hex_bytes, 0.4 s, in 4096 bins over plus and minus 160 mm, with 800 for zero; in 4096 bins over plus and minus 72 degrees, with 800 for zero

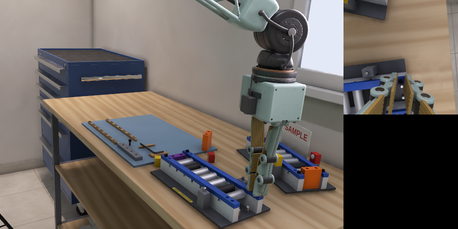R 217 353 704, 0 100 0, 31 0 -95, 15. Base. Camera 429, 2 27 96, 100 -6 0

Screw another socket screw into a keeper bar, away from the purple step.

8008008007FD80049DEAB800800800
